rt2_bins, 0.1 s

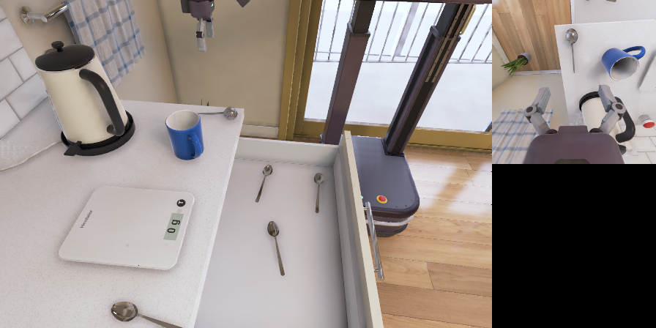R 506 -654 1123, 0 1 -100, 100 1 0, 70. Camera 1169 -467 1415, -70 -10 -71, -14 99 -1

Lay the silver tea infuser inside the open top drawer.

0 129 128 119 128 128 128 1
